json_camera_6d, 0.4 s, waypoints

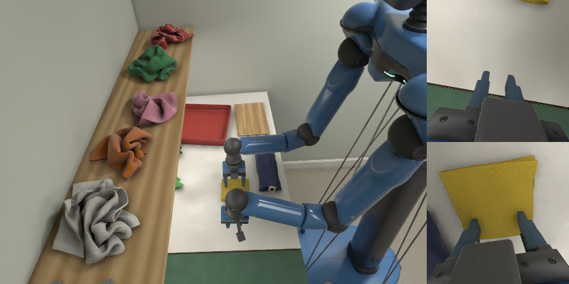R 95 184 1384, 8 73 67, -100 5 6, 66. L 75 305 1155, 1 54 84, 100 1 -1, 30. Base. Camera 1855, -8 -73 -68
{"right": {"position": [0.095, 0.184, 1.384], "rotation": [-0.009, 0.677, -0.736, -0.997, 0.050, 0.058], "gripper": 0.066}, "left": {"position": [0.075, 0.305, 1.155], "rotation": [0.012, -0.840, 0.543, 1.000, 0.006, -0.014], "gripper": 0.030}, "base": [0.000, 0.000, 0.000]}

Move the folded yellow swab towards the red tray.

{"right": {"position": [0.096, 0.141, 1.433], "rotation": [-0.009, 0.680, -0.733, -0.997, 0.050, 0.058], "gripper": 0.066}, "left": {"position": [0.074, 0.305, 1.156], "rotation": [0.012, -0.839, 0.544, 1.000, 0.006, -0.014], "gripper": 0.030}, "base": [0.000, 0.000, 0.000]}
